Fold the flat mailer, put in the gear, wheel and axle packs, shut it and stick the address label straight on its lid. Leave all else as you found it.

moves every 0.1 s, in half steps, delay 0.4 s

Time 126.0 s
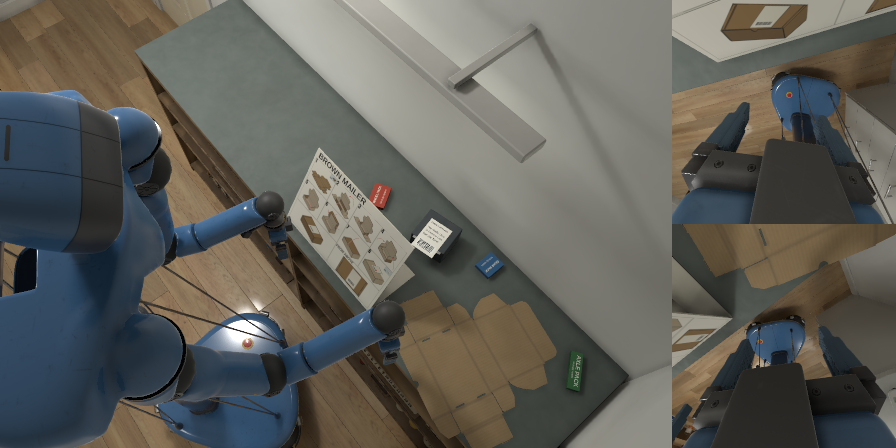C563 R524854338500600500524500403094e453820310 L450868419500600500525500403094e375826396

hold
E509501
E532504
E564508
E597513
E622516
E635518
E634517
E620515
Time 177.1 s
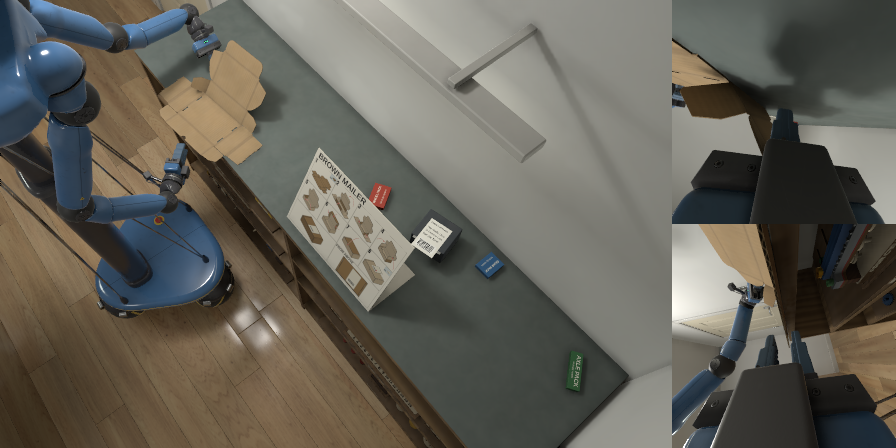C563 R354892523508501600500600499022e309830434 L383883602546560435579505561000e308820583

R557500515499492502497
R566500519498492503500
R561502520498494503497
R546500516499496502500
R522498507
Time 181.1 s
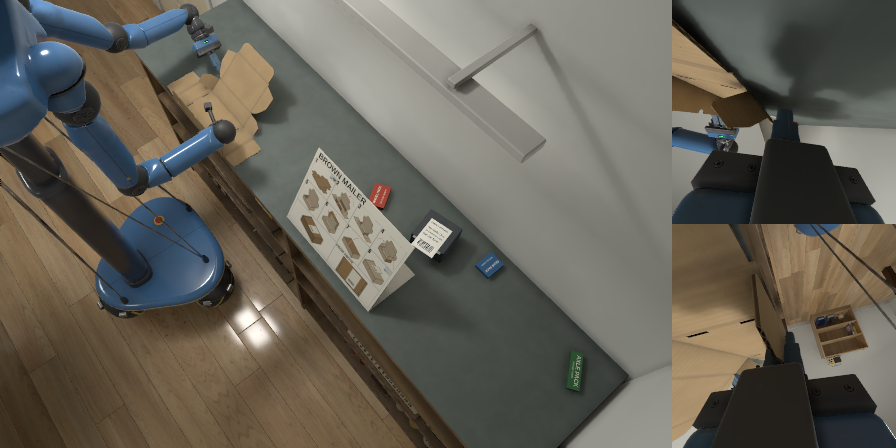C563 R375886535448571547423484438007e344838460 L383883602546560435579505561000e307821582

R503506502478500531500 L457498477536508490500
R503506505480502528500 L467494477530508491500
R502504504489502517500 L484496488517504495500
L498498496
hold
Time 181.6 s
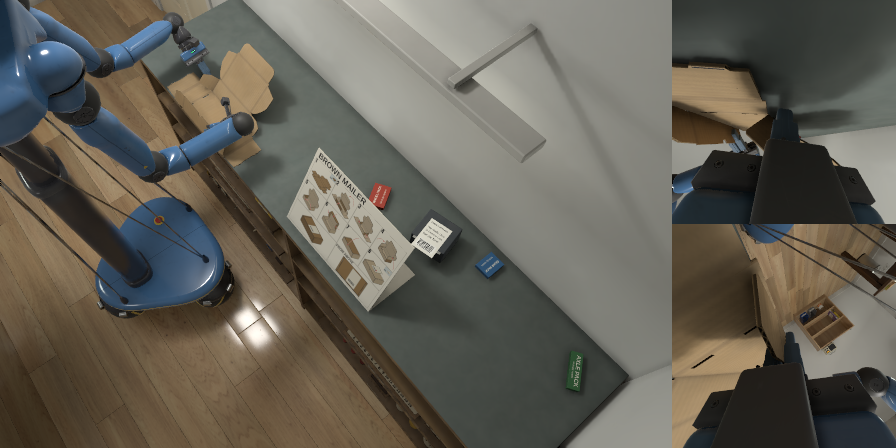C563 R377886536429563531432450446007e357835471 L370888598550574455580482558000e289834561

hold
hold
L500500500
L502502501
hold
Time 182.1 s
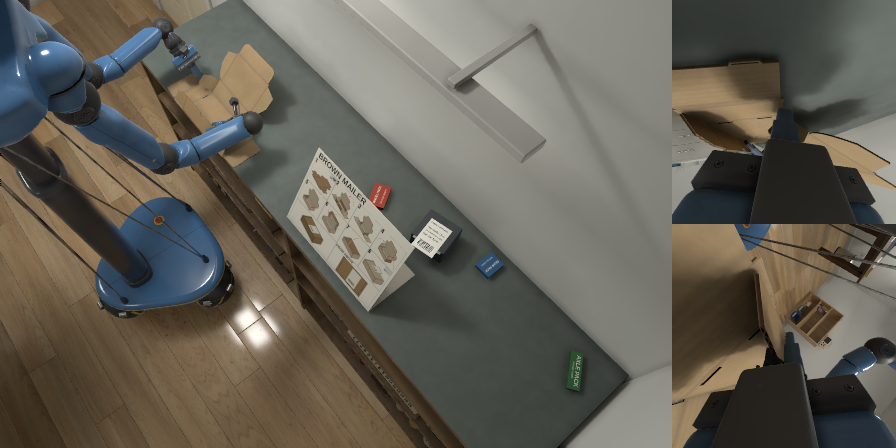C563 R377887536423558527437440450007e361834473 L367887595551577461580474553000e286836557

hold
R500504503492500514500 L491494483514504496500
R502504504485500522500 L486488466529506492500
R500502500498500506500 L492484458536506493500
R497500498514500486500 L505482455537506496500
R494498495521500476500 L517486452537504499500
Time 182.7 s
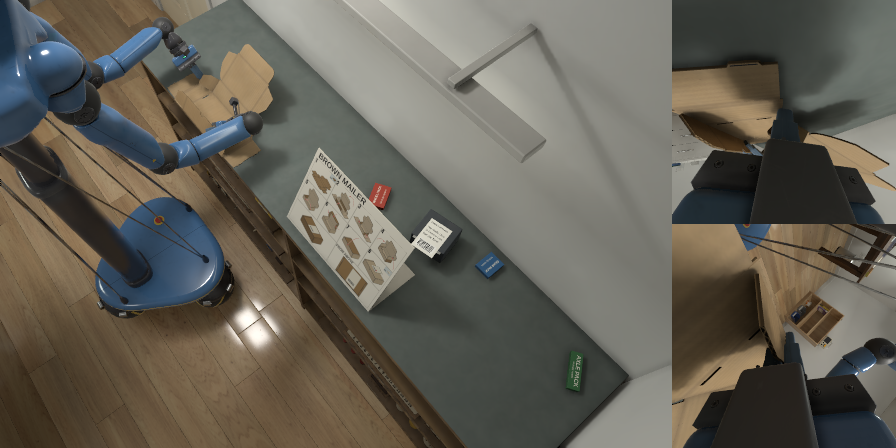C563 R377887536421556525440436452007e363833475 L366887594551578464581470551000e284836555

R494498495523500475500 L530494455536502503500
R495498496523502475500 L541506464535500507500
R494498498523500475500 L549518473535498507500
R494500498521500476500 L550526488534498509500
R494500498521500476500 L540524498528500509500
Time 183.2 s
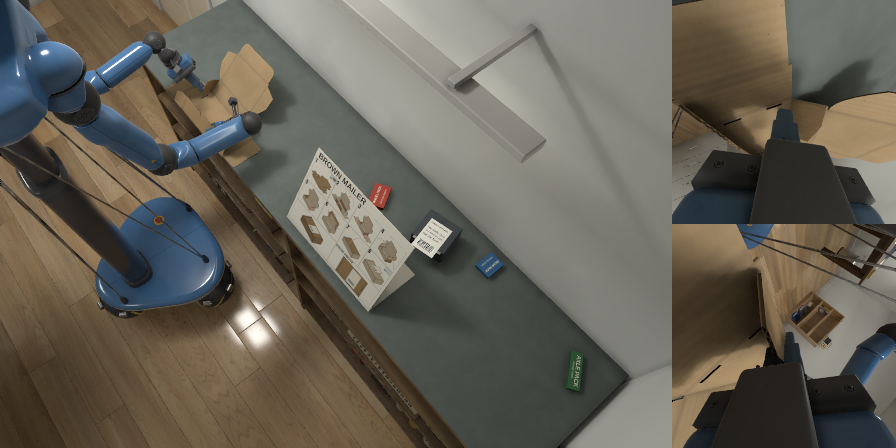C563 R377887536427561530434448447007e357835470 L369884582552585491582453534000e273838542

R494500498523500475500 L487506487505504504500
R492500497523500475500 L430492473480508500500
R491500495523500475500 L405490478467508500500
R492500497521500476500 L408492494464506500500
R496502499514500486500 L414496516466504501500
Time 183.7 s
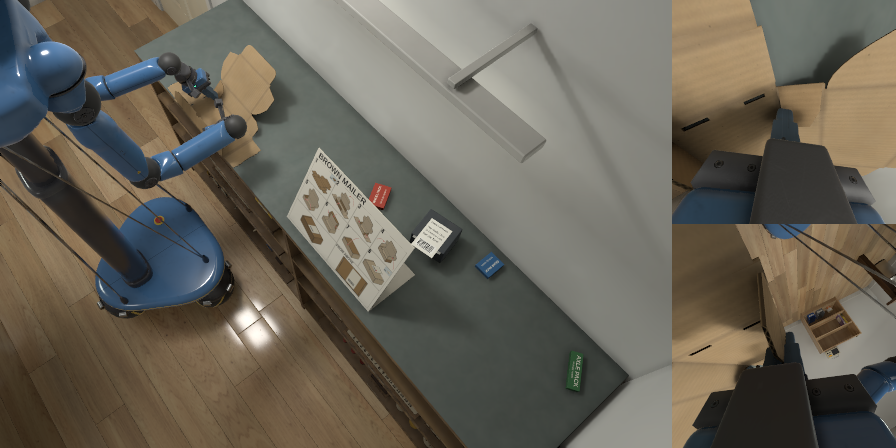C563 R376886535444570544424477440007e345838461 L377888577546588511585453522000e275838542

R500502500 L419498535471502505500
L425500553475498509500
L427500560480496512500
R502502501 L425500527484496510500
L429500487488494509500
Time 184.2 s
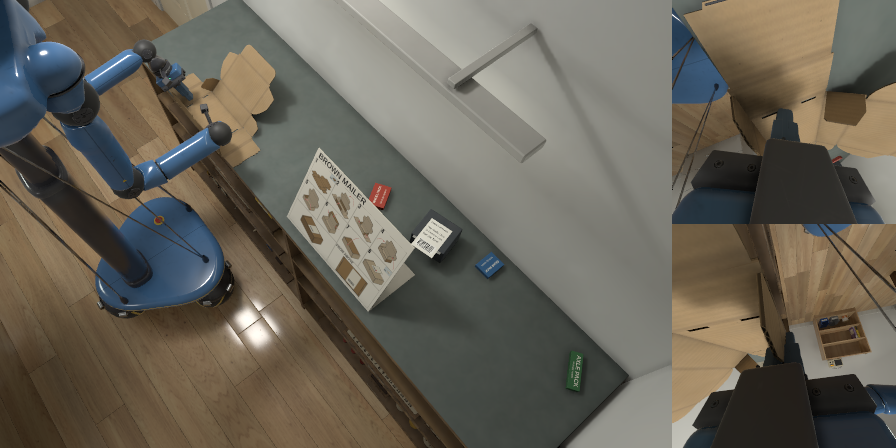C563 R374886534456572554422498438007e337838455 L352886578545588483587461531000e266838535

L456502455493494509500
L490502441495496506500
L523502452496496505500
L547504476496496505500
L564502510492492507500
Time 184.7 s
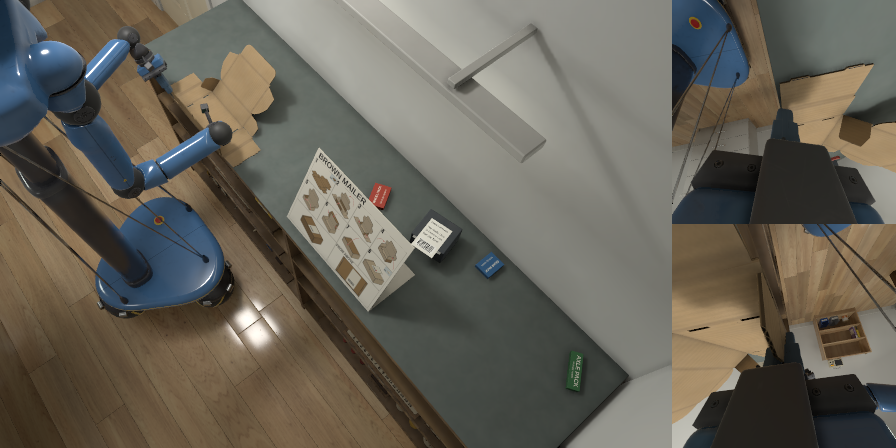C563 R374886534456572553422498438007e337838455 L334887581539588473588474540000e265837531

L569500529490486510500
L574500513489484514500
L574498484488484519500
L556498458491484524500
L534498440493486528500
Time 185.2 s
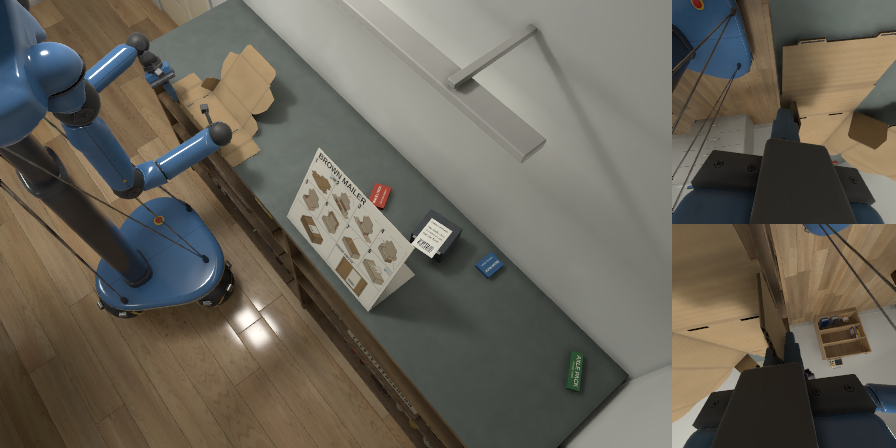C563 R375886534457572554421498439007e336838454 L347887577535589470586482547000e269838538

L509498433495488529500
R498502499500498500500 L490494441496490525510
L493474477497494510507
L500452510497498495517
L496446518495498483500
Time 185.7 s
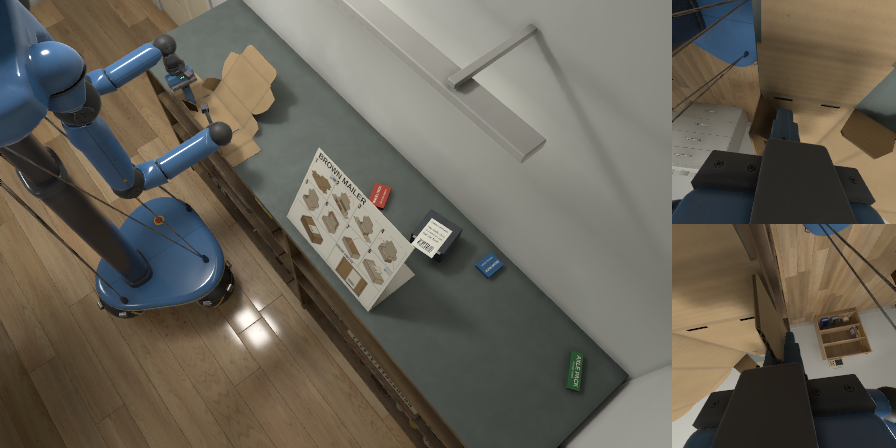C563 R375886534456572554422498438007e337838455 L359887565517593467580506560000e279838545

L487452513495498478518
L472460500496500479500
L462470490498500486500
L473484489498500493500
hold
